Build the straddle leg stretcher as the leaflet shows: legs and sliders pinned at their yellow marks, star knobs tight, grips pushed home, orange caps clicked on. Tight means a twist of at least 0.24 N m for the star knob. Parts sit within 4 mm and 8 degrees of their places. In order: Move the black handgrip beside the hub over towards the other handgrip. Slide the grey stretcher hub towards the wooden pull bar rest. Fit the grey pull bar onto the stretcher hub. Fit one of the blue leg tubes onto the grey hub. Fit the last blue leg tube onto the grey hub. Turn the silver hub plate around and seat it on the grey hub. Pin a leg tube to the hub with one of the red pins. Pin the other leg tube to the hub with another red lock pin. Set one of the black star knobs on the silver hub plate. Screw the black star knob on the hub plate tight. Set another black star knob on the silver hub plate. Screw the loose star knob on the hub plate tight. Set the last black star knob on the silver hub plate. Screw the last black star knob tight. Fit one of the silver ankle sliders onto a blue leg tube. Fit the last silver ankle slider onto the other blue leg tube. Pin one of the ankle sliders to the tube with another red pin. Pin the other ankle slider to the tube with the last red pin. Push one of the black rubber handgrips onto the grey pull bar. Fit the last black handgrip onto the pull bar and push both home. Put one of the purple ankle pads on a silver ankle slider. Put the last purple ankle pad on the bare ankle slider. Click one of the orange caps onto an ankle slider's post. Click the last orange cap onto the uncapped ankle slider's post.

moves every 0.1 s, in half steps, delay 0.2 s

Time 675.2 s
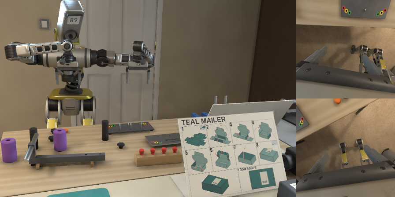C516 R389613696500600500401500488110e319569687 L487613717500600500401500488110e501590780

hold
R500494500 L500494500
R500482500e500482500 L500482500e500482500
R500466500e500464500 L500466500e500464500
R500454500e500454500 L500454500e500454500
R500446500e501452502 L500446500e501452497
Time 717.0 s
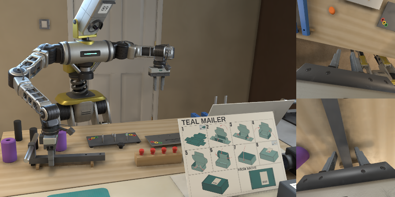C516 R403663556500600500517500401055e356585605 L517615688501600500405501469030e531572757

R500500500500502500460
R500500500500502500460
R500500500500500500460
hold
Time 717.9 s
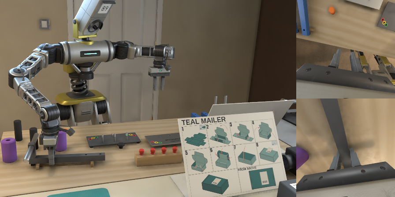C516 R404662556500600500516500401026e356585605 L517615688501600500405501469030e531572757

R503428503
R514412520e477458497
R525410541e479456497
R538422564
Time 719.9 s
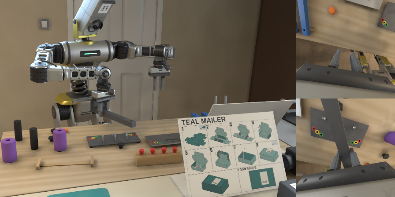C516 R450636636499600500424499435026e385578606 L517615688501600500405501469030e531572757

R553524588499544498500e578526537
R545536574499540498500e566530538
R532544556501530497500e545530532
R515538528502516499500
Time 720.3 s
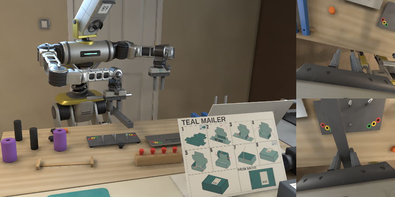C516 R462642654499600499407499463026e402584614 L517615688501600500405501469030e531572757

R505524506
R500510500
R500502500
hold
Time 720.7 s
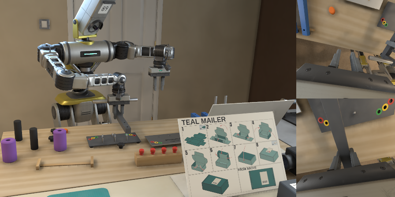C516 R464649658500600500405500470026e405588616 L517615688501600500405501469030e531572757

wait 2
R494496501
R485494505499500498500
R474494510
R463494515499500498500
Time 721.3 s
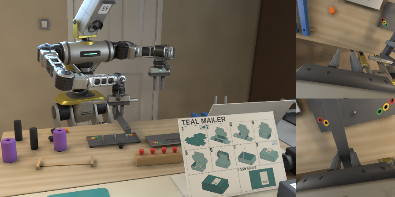C516 R463649658500600500405500470026e404588616 L517615688501600500405500469030e531572757

R454496519
R452500520
R456508520500500500500
R465516516
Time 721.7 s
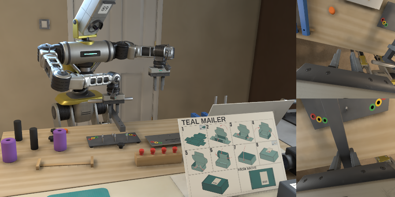C516 R456648661501600500405501470026e400589614 L517615688500600500405500469030e531572757

R481516506
R494514501
R496510500
R496508500
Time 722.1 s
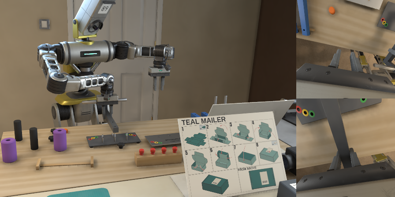C516 R448651664501600500405501470026e397591613 L517615688501600500405500469030e531572757

R503506501
R510508502
R503508501
R493506499e495498498
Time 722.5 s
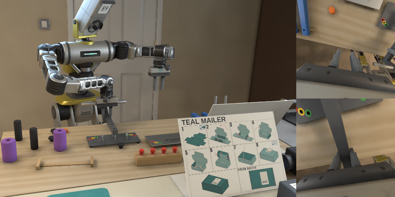C516 R448654664501600500405501470026e397593614 L517615688501600500405501469030e531572757

R497506499e499496498
R507506501
R500508500
R489506496
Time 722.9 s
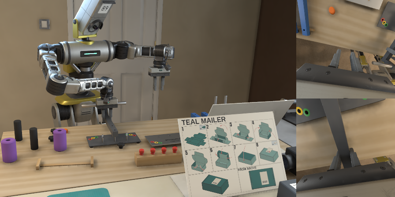C516 R448656664501600500405501470026e396593613 L517615688501600500405501469030e531572757

R499504498
R512502503
R503502503
R488500499
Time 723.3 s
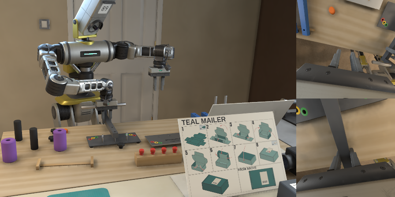C516 R448658663501600500405501470026e397594614 L517615688501600500405501469030e531572757

R496500500
R511500506
R503500503
R487500500
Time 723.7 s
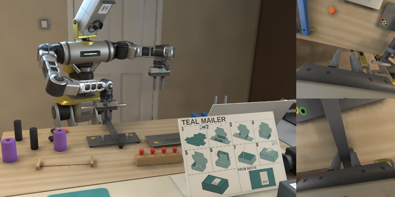C516 R448659664501600500405501470026e397595614 L517615688501600500405501469030e531572757

R488504499
R503508501
R507506501
hold
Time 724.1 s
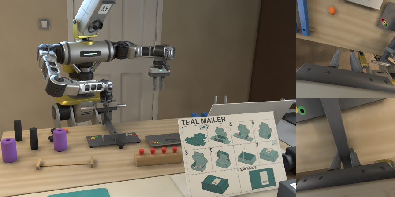C516 R448660663502600499405501469026e396595614 L517615688501600500405501469030e531572757

hold
hold
R500498500
R500500500500500500500
R496508500
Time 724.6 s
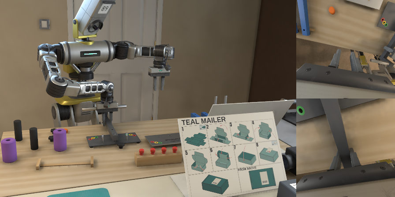C516 R448661663501600500405501470026e396596614 L517615688501600500405501469030e531572757

R493512499
R502510499
R510504502
R504500498
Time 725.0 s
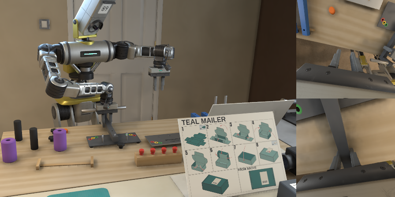C516 R448663663502600500405502469026e395597614 L517615688501600500405501469030e531572757

R492496497
R498498496
R509498500
R507500501
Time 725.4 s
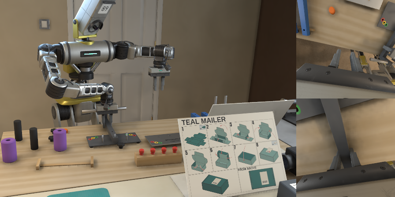C516 R448664663501600501405501469026e395597615 L517615688501600500405501469030e531572757

R499502498e502494499
hold
R497500499497498499500
hold
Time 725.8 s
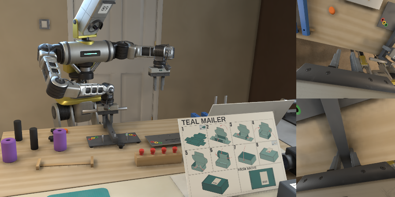C516 R449664664501600501404502471026e396597615 L517615688501600500405501469030e531572757

hold
R497504499497498499520
hold
hold
R500500500498500501500
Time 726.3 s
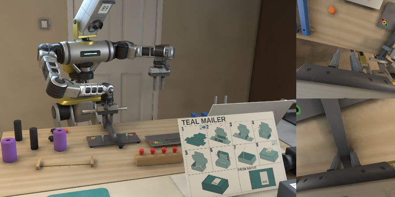C516 R449664663502600501404502471037e395597615 L517615688501600500405501469030e531572757

R500498500
R500490500
R500478500
R500458500
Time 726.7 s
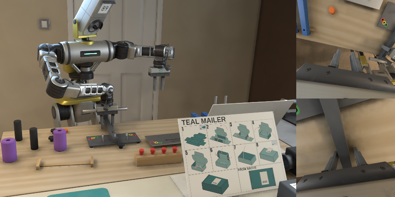C516 R448664663501600500405501470046e396596615 L517615688501600500405501469030e531572757

R500442500
R500432500
R500426500500496500503
R500406500499474503500e511442486
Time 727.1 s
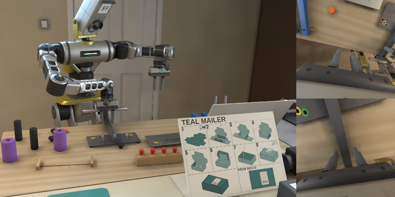C516 R448656663502600500405502470046e396593613 L517615688501600500405501469030e531572757

R498386501499450503503e514428487
R496380502501440502500e511424491
R496390502501444502500
R498416501501458502500
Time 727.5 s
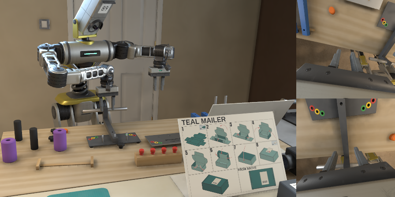C516 R448632663501600500415501448052e398578610 L517615688501600500405501469030e531572757

R499448503501472502500
R500476500
hold
hold
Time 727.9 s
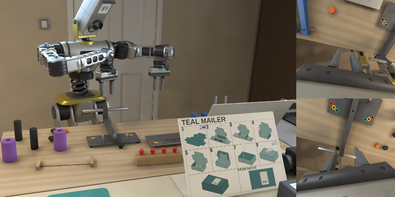C516 R447617664500600500432501426052e399570610 L517615688501600500405501469030e531572757

hold
hold
B494500507
B484500519
R499498503498498501500 B472499532
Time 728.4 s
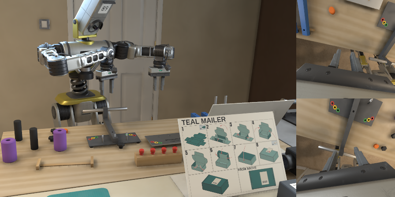C516 R448616664500600500432500426052e400570611 L517615688501600500405501469030e531572759

R498498505 B461498544
L500498504 B451498555
R499500503 B444497564
B439496570
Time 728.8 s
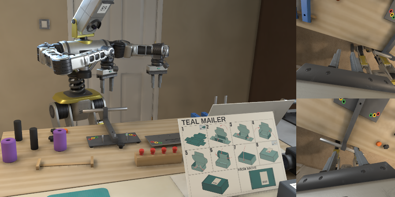C516 R446616676500600500440500420052e403570619 L513615706500600500408500461030e521572777

L498500501 B436495574
B435496575
B436496574
B439496570
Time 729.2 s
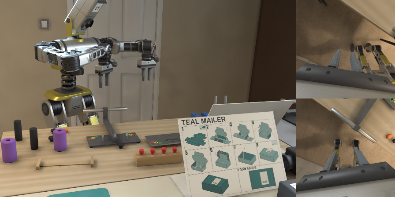C516 R436616710500600500460500408052e408570647 L494615755500600500420500441030e480572831

B444496564
B452497556
B461498546
B471499533
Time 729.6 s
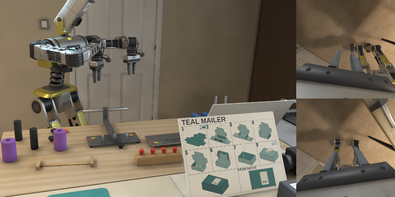C516 R422616734500600499477499403052e407570664 L471615789501600500432500427030e450572856

L503500497 B482500520
B494500509
R503500497 L505502496 B508500509
B521500519
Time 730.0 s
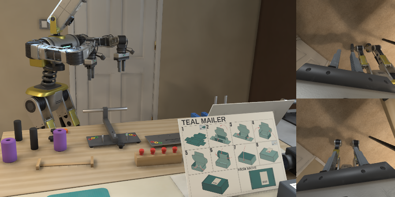C516 R412616746500600499488499401052e404570675 L455615806501600500440500420030e427572871

L503502501 B534501533
R503502501 B545502545
B554503554
R503502501 B559504560
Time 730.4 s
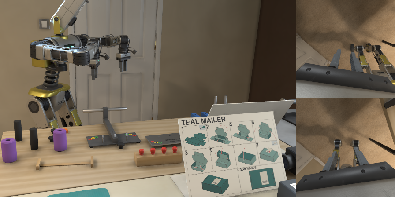C516 R423616747500600500495500400052e425570676 L462615810501600500446501416030e429572873

R501500502 B562504562
L499500503 B562503562
B558503558
B551503552
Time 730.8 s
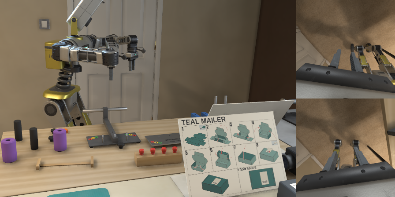C516 R451616754500600500513500401052e466570684 L477615822500600500462501407030e433572879

B542502542
B531501531
L499500498 B518500518
L499498498
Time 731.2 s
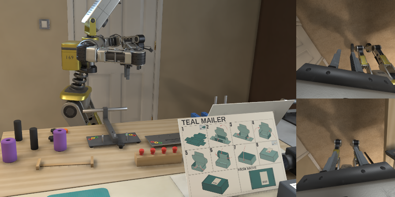C516 R472616762500600500528500404052e494570695 L488615835500600500476500403030e436572883

L498498496
hold
hold
R502500499
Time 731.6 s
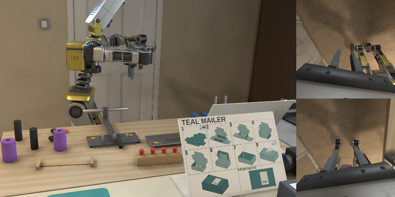C516 R474616764500600500530500404052e496570696 L489615836500600500478500402030e436572884

hold
hold
hold
hold
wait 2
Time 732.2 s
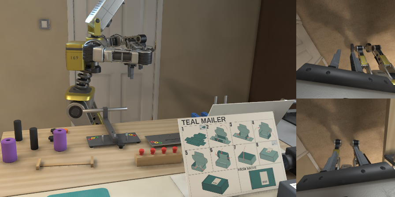C516 R474616764500600500530500404052e496570695 L489615836500600500478501402030e436572883

B502500501
B508500503
B517500506
B526500510
B535500513
B543501516
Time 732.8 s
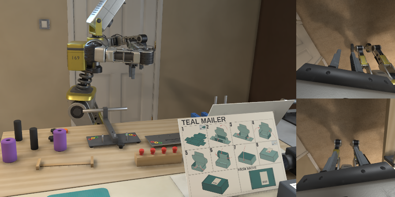C516 R479616765500600500531500405052e503570697 L492615837500600501479501402030e441572884

B550501518
B555501521
B560501523
B564502525
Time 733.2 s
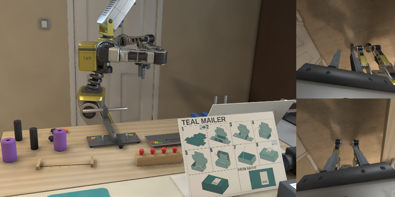C516 R495616769500600500535500406052e520570702 L505615841500600501483501401030e450572886

B568502525
B570502526
B570501526
B569501526
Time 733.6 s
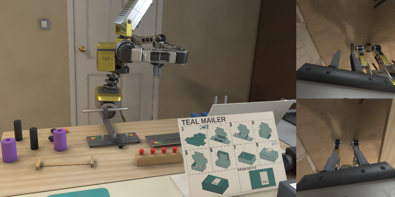C516 R525616778500600500542500409052e560570715 L529615852500600500492501400030e473572893

L498500501 B567502525
B564502524
B559501523
B554501521
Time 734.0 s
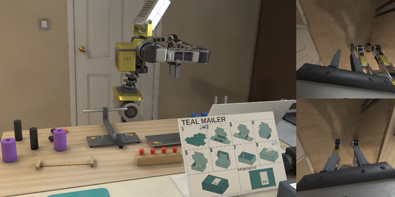C516 R552616790500600500549500413052e591570729 L551615863500600501499501400030e492572900

B548501518
L500500500 B542501516
B534500513
B525500510
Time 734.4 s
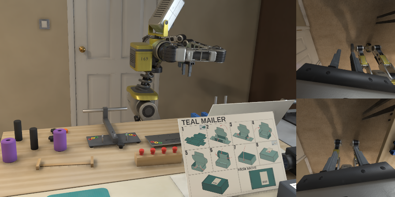C516 R573616800500600500554500416052e614570741 L567615873500600500505500400030e505572905

B516500506
B508500503
B502500498
B501500491
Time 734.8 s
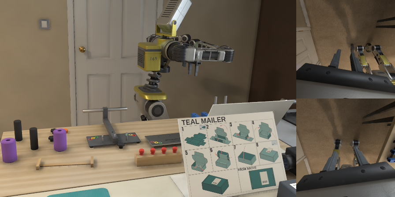C516 R581616805500600500557500418052e622570746 L574615878500600500508500400030e510572908

B502500484
B505500478
L502500499 B506500471
B507500464
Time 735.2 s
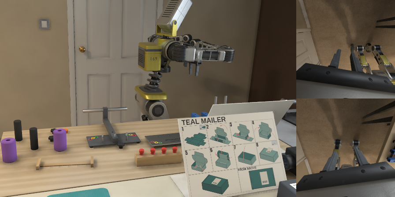C516 R583616803500600500554500416052e622570742 L578615876500600501505501400030e516572908

B508500458
L502500499 B510500452
B511499446
B511499441
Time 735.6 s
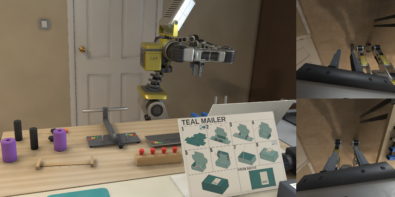C516 R588616796500600500544500410052e620570731 L592615870500600500493501400030e536572909

R501500497 B512499437
R499500498 B513499432
B514499428
B514499424
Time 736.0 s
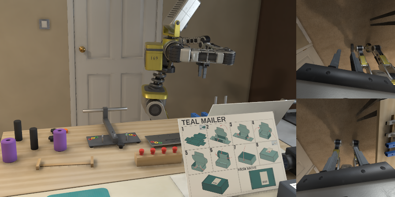C516 R596616784500600500527500404052e614570713 L613615856500600500475501403030e566572904

B515499421
B515499419
L501500497 B516499418
B516499416
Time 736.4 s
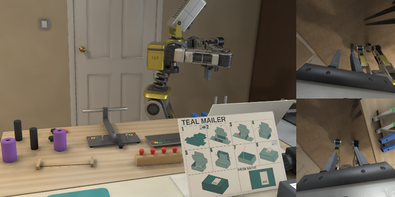C516 R602616768500600500504500400052e603570694 L635615834500600500454500411030e601572891

B516499415
B516499415
B516499416
B516498417
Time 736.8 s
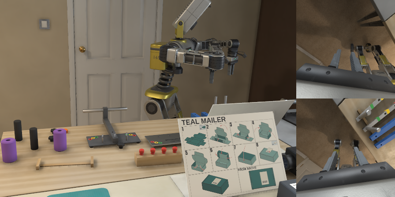C516 R604616749500600500479500402052e586570677 L652615804500600500433500426030e634572868

B515498419
B515499422
B514499424
L501500502 B514499427
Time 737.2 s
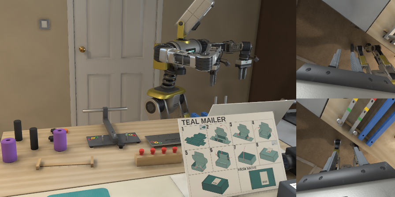C516 R601616732500600500458500409052e571570667 L661615776500600500418500442030e654572846

B513499431
B512500436
B511500441
B510500446
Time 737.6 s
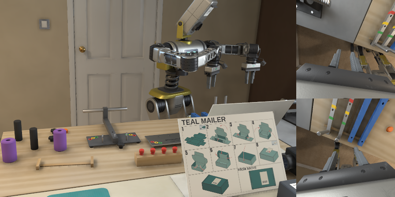C516 R594616715500600500437500422052e548570659 L663615743500600500407501464030e675572809

B509499451
L501500502 B508499457
B507500464
B506500470
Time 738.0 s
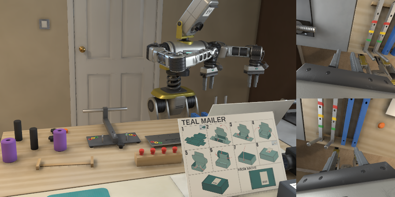C516 R588616705500600500425500433052e533570657 L660615722501600500402501479030e682572787

B505500477
B503500484
R503500501 L499500503 B502500491
hold
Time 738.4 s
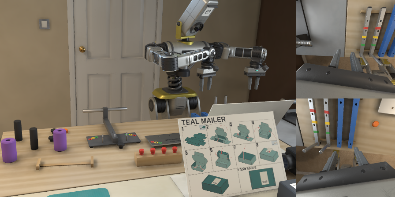C516 R584616700500600500420500440052e527570657 L657615711501600500401501488030e684572776

R500500500
hold
hold
hold
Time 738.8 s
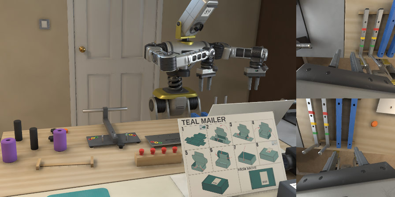C516 R584616700500600500420500441052e526570657 L656615710501600500401501489030e684572775

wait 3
R508508490500502500500
R517518475500506500500
R531534453500514500500
R545548435500518500500
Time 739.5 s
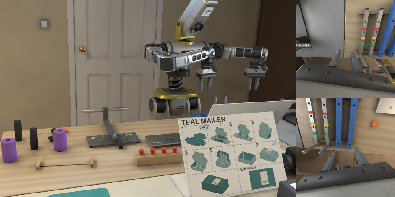C516 R585617698500600500419500441052e526571657 L656615710501600500401501489030e684572775

R555556424500520500500
R557560419499522498500
R556560420499522498500
R552552426499520498500
